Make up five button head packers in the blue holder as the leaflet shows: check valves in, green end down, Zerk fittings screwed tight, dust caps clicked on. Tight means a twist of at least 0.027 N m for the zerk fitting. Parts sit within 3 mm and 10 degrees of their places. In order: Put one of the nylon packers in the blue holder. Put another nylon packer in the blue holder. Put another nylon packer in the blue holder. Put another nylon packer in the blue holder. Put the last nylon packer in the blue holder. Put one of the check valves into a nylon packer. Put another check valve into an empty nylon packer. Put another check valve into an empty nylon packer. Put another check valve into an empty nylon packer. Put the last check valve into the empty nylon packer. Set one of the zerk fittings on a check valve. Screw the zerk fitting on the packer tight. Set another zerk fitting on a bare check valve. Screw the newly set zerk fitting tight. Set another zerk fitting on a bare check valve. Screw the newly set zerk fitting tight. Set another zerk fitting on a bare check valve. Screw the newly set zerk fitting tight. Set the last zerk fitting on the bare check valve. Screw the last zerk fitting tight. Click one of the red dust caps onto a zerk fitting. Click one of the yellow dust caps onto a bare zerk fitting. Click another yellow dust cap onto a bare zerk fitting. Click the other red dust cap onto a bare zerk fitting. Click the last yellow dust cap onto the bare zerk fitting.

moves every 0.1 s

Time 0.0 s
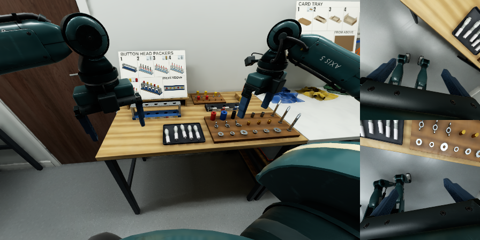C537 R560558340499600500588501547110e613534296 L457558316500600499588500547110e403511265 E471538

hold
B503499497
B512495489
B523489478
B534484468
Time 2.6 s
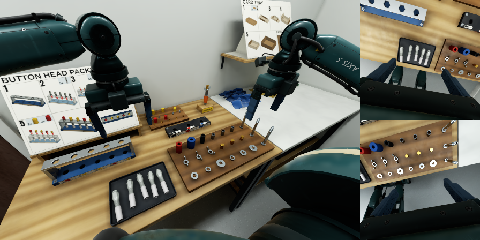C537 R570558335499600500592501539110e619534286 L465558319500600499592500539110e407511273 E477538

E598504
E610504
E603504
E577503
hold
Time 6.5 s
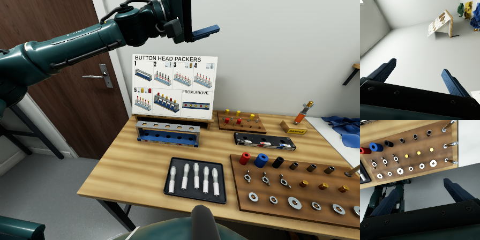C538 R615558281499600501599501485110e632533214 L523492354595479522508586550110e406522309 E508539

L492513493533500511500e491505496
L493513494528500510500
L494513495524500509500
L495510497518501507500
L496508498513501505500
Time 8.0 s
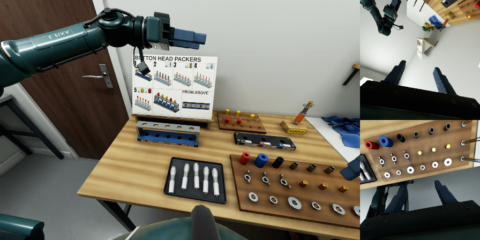C538 R597567284500600501599500487065e632542224 L512514348598517499495530595063e399520304 E508539

R450519508501498500460e495519540 L480537494510510522466e499486495
R450518508501498500467e492510542 L480536494510509522500
R449517507e490506544 L479535494511509522500
R449516507500499500500e485502548 L479536495510510522500
R449514508e482497549 L479535495510509522500
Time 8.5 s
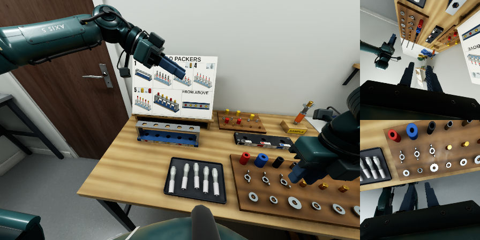C538 R569577288501600501599499489023e628548249 L500534344582556490505510599029e399514302 E508539

R448513508501499501500e479493548 L480533495510509521500
R448512507501499501500e474488548 L484525496507507516500
R448511508e468488548 L490516499505504511500
R448510508500499501500e463494546 L495508500503502506500
R448510508e460492542
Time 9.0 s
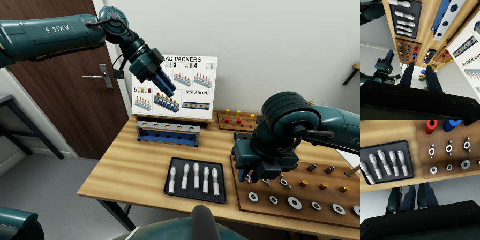C538 R540584293501600501600500491023e612544276 L493546343563577490515500599029e400511301 E508539

R448511508501499500500e457494539 L500500499
R447511509501499500500e451500536
R448511509e453505529
R448511509500499501500
R448511508
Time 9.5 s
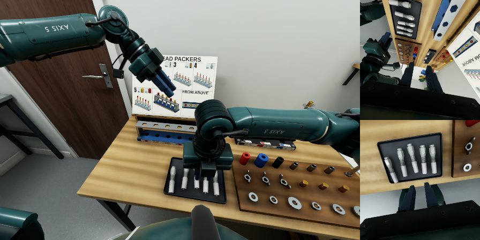C538 R511590297501600501600499493023e585543295 L493545343563577490515500599029e400511301 E508539

R449512508501499501500
R457519507
R467526506 L500500500
R482526504
R493523502
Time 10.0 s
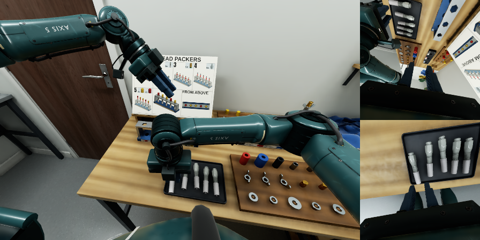C538 R491601300501600501600499493023e566548300 L493546343563577490515500599029e400511301 E508539

R498513500
R499504500
hold
hold
R500508500
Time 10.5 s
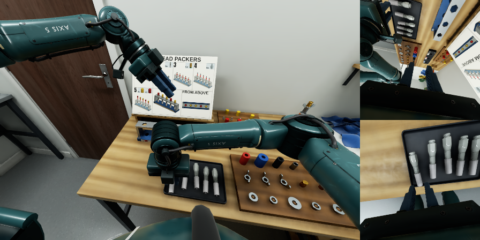C538 R490605300500600502600500493023e566550300 L493546343563577490515500599029e400511301 E508539

R499516499
R499518499
R499517499
R500515500
R501512500
